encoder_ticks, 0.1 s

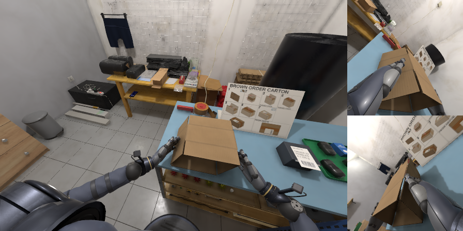R joints -14 39 -9 109 124 -36 3, 422 -146 887, -2 100 0, 99 2 -12, 28, tips 55 104 74, 26 141 100, 4 153 102, -18 144 97, -40 122 85. L joints -12 43 -30 119 -21 3 145, 408 77 885, 17 -98 -1, -98 -17 12, 27, tips 55 -104 74, 26 -141 100, 4 -151 106, -18 -147 96, -40 -122 85. Torso joints 682. Base. Head 17 43. Camera 130 24 1398, 70 22 -68, 30 -96 0
1885,2493,1944,3285,3458,1641,2082,28,55,104,74,26,141,100,4,153,102,-18,144,97,-40,122,85,1906,2542,1705,3405,1804,2078,3697,27,55,-104,74,26,-141,100,4,-151,106,-18,-147,96,-40,-122,85,682,0,0,2048,2244,2537

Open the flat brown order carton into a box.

1897,2478,1912,3289,3432,1666,2090,28,56,104,74,27,144,96,4,153,102,-18,145,97,-40,122,85,1931,2515,1670,3395,1799,2055,3682,27,55,-104,74,26,-144,96,5,-152,103,-18,-147,96,-40,-122,85,682,0,0,2048,2243,2536
